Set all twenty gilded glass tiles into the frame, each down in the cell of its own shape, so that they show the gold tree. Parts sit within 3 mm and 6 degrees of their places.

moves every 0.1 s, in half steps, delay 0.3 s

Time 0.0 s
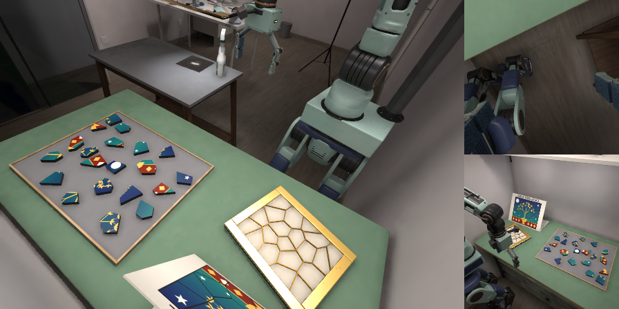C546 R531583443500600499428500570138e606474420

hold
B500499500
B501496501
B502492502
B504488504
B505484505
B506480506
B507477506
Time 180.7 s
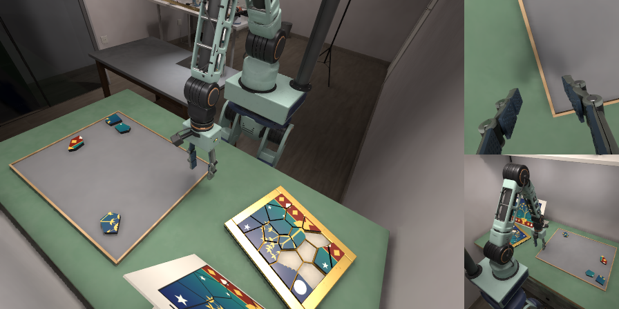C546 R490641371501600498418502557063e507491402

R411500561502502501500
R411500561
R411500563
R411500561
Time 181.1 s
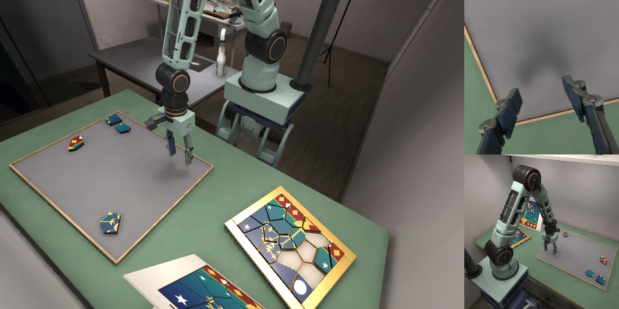C546 R472641383501600498418502557063e495491412

R411500561
R411500561
R411500561502502501500
R411500561
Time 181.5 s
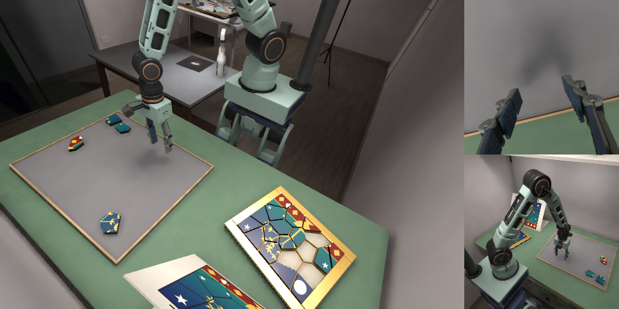C546 R453641396501600498419502558063e485494421

R409506562
R411510561
R415514558
R421518554
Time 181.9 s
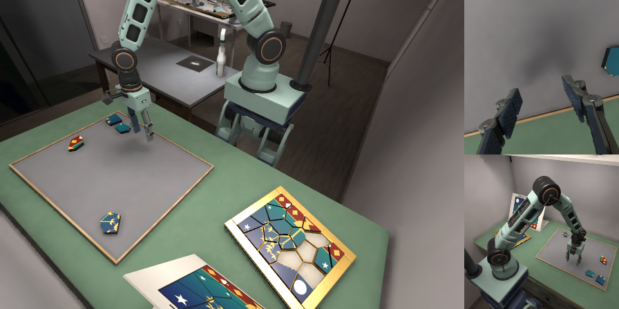C546 R433641409502600499419502559063e476499430

R437516542
R459510528
R478504514
hold
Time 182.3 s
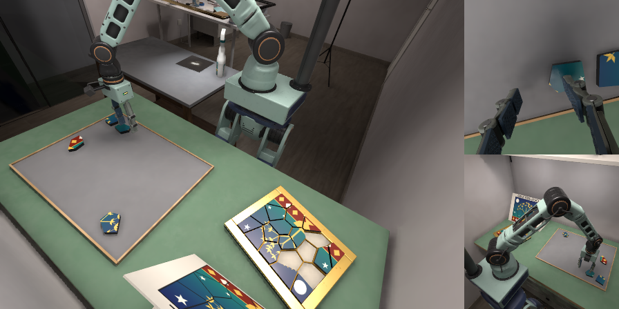C546 R412644424502600499419502559063e467508438

R500500500
hold
hold
R500506500
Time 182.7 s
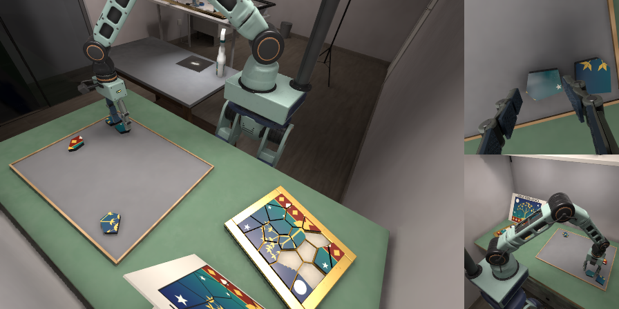C546 R406646427501600499419502559063e464511440

R497514501500502500500
R497516501
R497514501
R498510499
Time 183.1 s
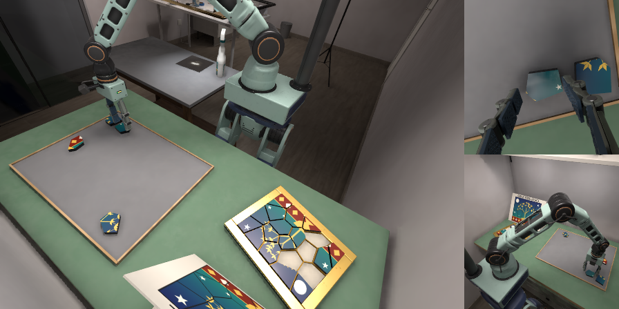C546 R406646427501600499419501559063e464511440

R500508500
R500504500
hold
R500500500500500500487
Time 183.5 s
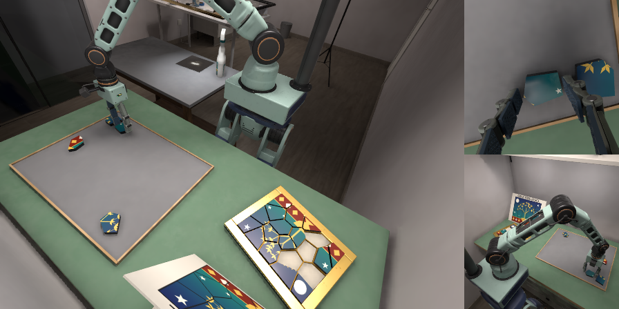C546 R406650428501600499420502559063e462513440

hold
hold
hold
R500498500
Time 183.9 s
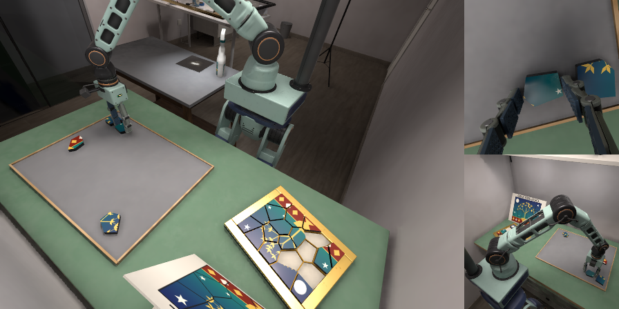C546 R406650428501600499420501559060e462514439

R500492500
R501484498
R506472496
R514464489500504500500
R535464476500510500500
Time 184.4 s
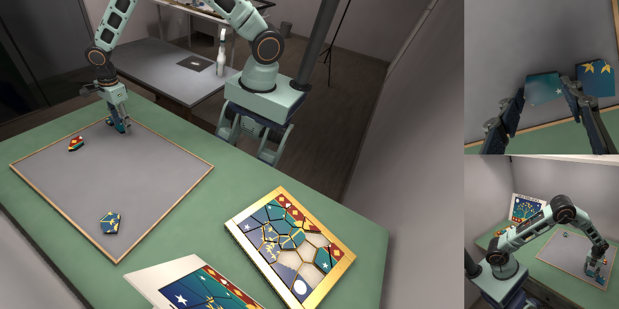C546 R406650428501600499420501559056e462513440

R555468461500516500500
R572480447500522500500
R584490439501524498500
R588496436501526498500
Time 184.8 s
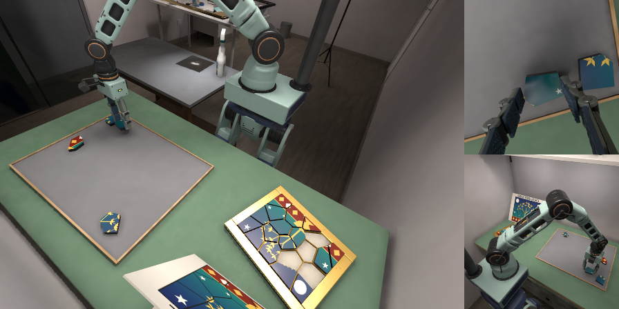C546 R410643425501600499422501562056e467507438

R588498436501526498500
R588500434499526497500
R588500434498526499500
R588500436500526500500
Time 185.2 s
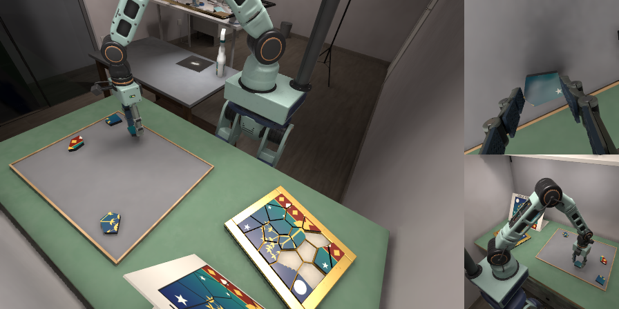C546 R427640413500600499434501575056e477499429

R590500435501524498500
R588500434499524497500
R589500433498526499500
R588500434498526499500
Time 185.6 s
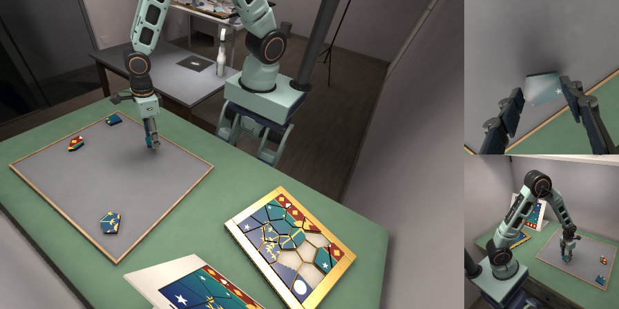C546 R447640399500600499450501587056e487494418

R591500433501526498500
R590500435501526498500
R589498437498526499500
R590498435498526499500
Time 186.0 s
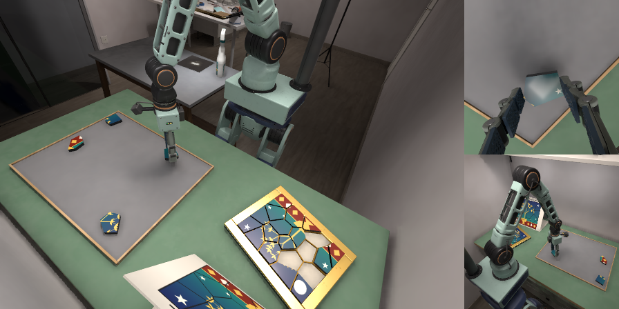C546 R464640386500600499466501594056e498491408

R589498433501526498500
R591500433501526498500
R590500435500524500500
R589500437498526499500
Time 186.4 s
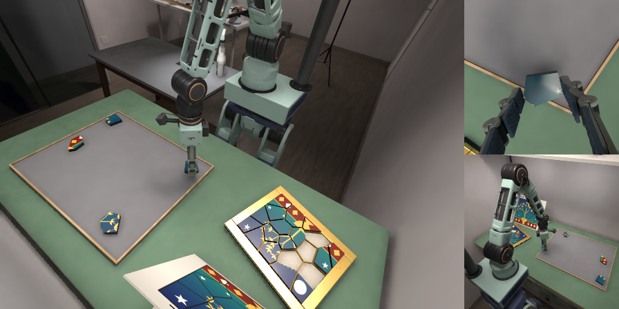C546 R486639371500600499488501599056e512490399

R588500434498526499500
R588500434501526498500
R590498435501524498500
R589498437500524500500
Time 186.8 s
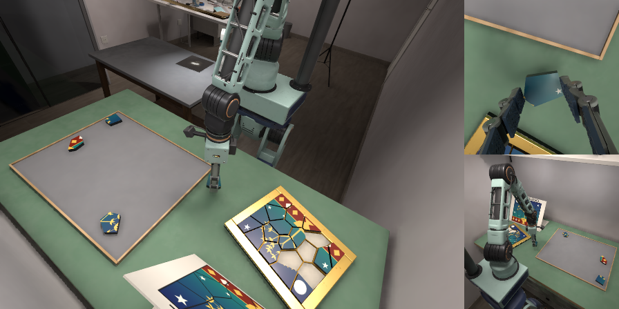C546 R503640359500600500504500600056e527492392

R589500437500526500500
R590500435498526499500
R590500435498526499500
R593500434498526499500
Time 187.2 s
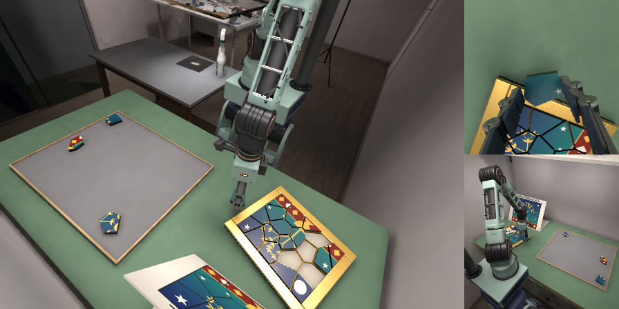C546 R525639343501600501526499597056e543496387

R590502435498526499500
R590506435498526499500
R588510436500526500500
R582514440500524500500
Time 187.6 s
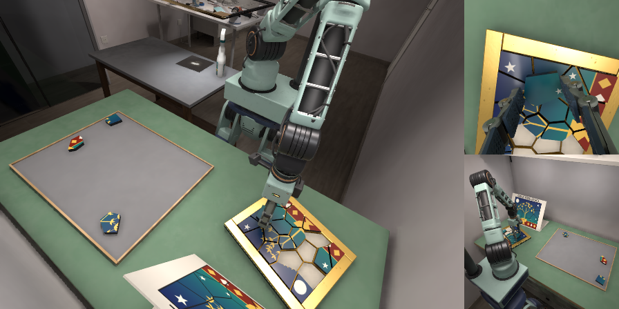C546 R544640329501600501545499589056e557502383

R571516449498520499500
R551512464496514498500
R531506479498508499500
R513502490498504499500
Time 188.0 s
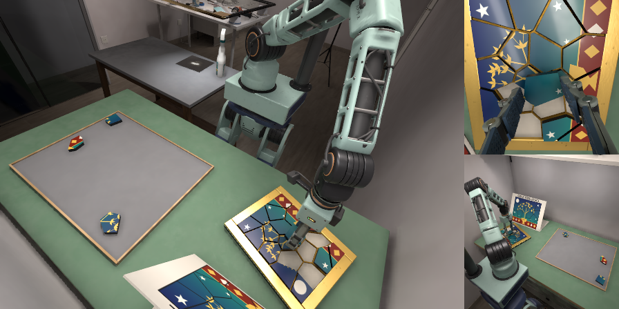C546 R564642315501600502562498579056e570512379

hold
hold
hold
R500500500
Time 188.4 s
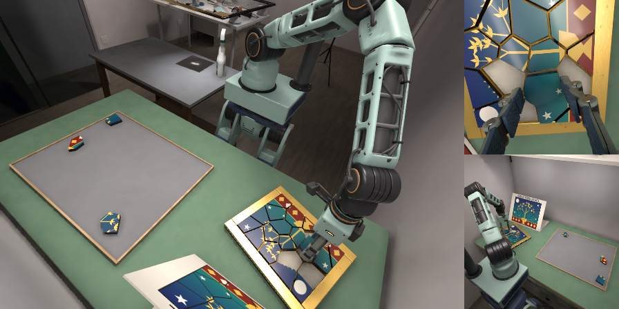C546 R571644310501600501567499574056e574518377

hold
R501504498
R501510498500502500500
R498512499
R498508499
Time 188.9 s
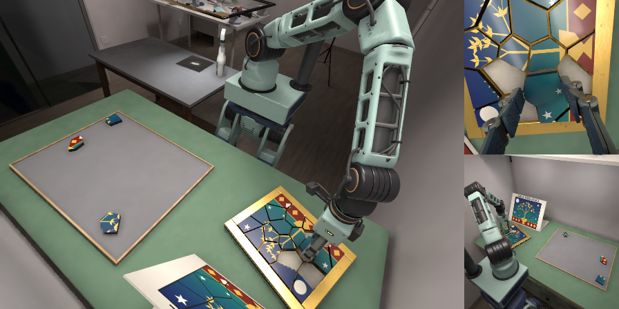C546 R571644310501600500567499574056e574517377

R500508500
R502508501
R502510501
R500508500
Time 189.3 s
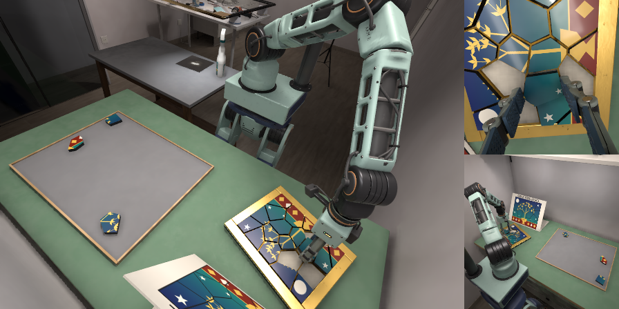C546 R571646309501600500568499573056e574519376

R500508500
R500508500
hold
R500500500
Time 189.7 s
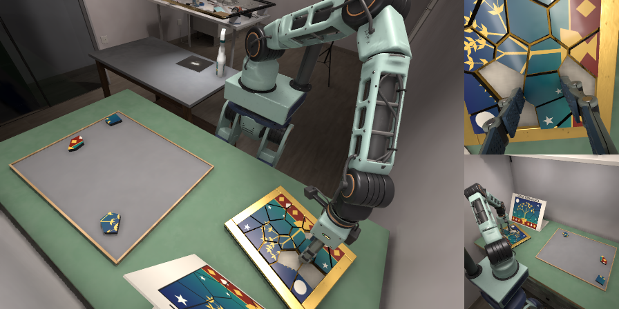C546 R571648310501600500568499573056e574520376

hold
hold
hold
hold
hold
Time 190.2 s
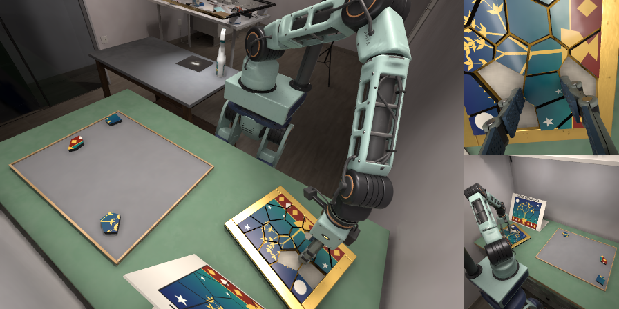C546 R571649310501600500568499573056e574520376

R500500500500500500515
R500500500500500500505
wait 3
R500494500
R497488501500498500500
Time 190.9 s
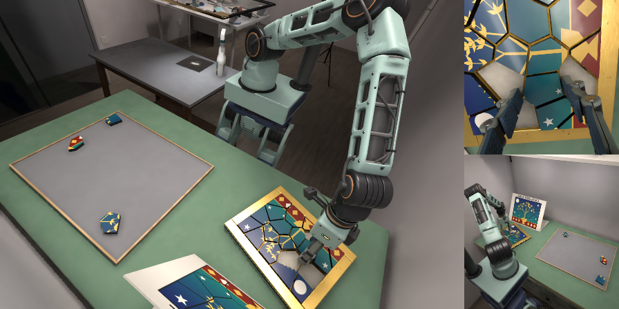C546 R571649310501600500568499573061e574520375

R489480504500496500500
R475474511500492500489
R450474524500482500500
R427480535500472500500
R410488541502468501500
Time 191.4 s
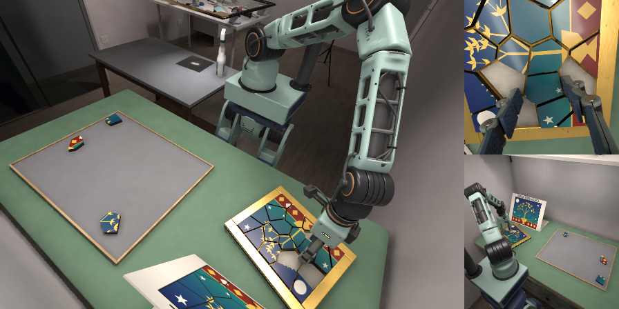C546 R571646310501600500567499574061e573518376

R403496544502466501500
R400500547500462500500
R398500546500462500500
R397500548502464501500
